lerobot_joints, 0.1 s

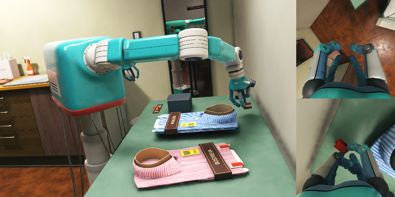R joints 71 71 -83 83 86 -63 -97, 544 -447 919, 21 -6 -98, -57 81 -17, 0, tips 0 23 85, 13 0 123, 0 22 123, -14 0 123. L joints 43 63 -37 138 -118 98 -51, 384 260 990, 36 -2 -93, -51 -84 -18, 28, tips 0 21 123, 21 0 123, 0 -21 123, -21 0 123. Torso joints 478. Base. Camera -320 -1225 1302, 45 85 -27, 86 -49 -13
{"right_j1.pos": 70.9, "right_j2.pos": 71.5, "right_j3.pos": -82.6, "right_j4.pos": 82.8, "right_j5.pos": 86.1, "right_j6.pos": -62.9, "right_j7.pos": -97.1, "right_grip.pos": 0, "right_thumb_x.pos": 0.0, "right_thumb_y.pos": 23.3, "right_thumb_z.pos": 85.0, "right_index_x.pos": 13.3, "right_index_y.pos": 0.0, "right_index_z.pos": 123.5, "right_middle_x.pos": 0.0, "right_middle_y.pos": 21.6, "right_middle_z.pos": 123.3, "right_ring_x.pos": -14.2, "right_ring_y.pos": 0.0, "right_ring_z.pos": 123.4, "left_j1.pos": 43.3, "left_j2.pos": 63.3, "left_j3.pos": -37.2, "left_j4.pos": 138.3, "left_j5.pos": -117.9, "left_j6.pos": 98.1, "left_j7.pos": -50.8, "left_grip.pos": 23, "left_thumb_x.pos": 0.0, "left_thumb_y.pos": 20.5, "left_thumb_z.pos": 123.4, "left_index_x.pos": 20.8, "left_index_y.pos": 0.0, "left_index_z.pos": 122.9, "left_middle_x.pos": 0.0, "left_middle_y.pos": -21.3, "left_middle_z.pos": 123.3, "left_ring_x.pos": -20.6, "left_ring_y.pos": 0.0, "left_ring_z.pos": 123.1, "t1.pos": 478.2, "forward.pos": 0.0, "left.pos": 0.0, "turn_left.pos": 0.0}

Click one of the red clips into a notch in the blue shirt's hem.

{"right_j1.pos": 72.3, "right_j2.pos": 72.3, "right_j3.pos": -82.1, "right_j4.pos": 95.4, "right_j5.pos": 74.9, "right_j6.pos": -60.0, "right_j7.pos": -81.2, "right_grip.pos": 0, "right_thumb_x.pos": 0.0, "right_thumb_y.pos": 23.3, "right_thumb_z.pos": 84.9, "right_index_x.pos": 6.8, "right_index_y.pos": 0.0, "right_index_z.pos": 120.5, "right_middle_x.pos": 0.0, "right_middle_y.pos": 21.0, "right_middle_z.pos": 123.4, "right_ring_x.pos": -7.7, "right_ring_y.pos": 0.0, "right_ring_z.pos": 120.4, "left_j1.pos": 43.3, "left_j2.pos": 63.2, "left_j3.pos": -37.2, "left_j4.pos": 138.3, "left_j5.pos": -117.9, "left_j6.pos": 98.1, "left_j7.pos": -50.8, "left_grip.pos": 22, "left_thumb_x.pos": 0.0, "left_thumb_y.pos": 20.2, "left_thumb_z.pos": 123.4, "left_index_x.pos": 20.9, "left_index_y.pos": 0.0, "left_index_z.pos": 122.9, "left_middle_x.pos": 0.0, "left_middle_y.pos": -21.6, "left_middle_z.pos": 123.1, "left_ring_x.pos": -20.7, "left_ring_y.pos": 0.0, "left_ring_z.pos": 123.5, "t1.pos": 478.1, "forward.pos": 0.0, "left.pos": 0.0, "turn_left.pos": 0.0}
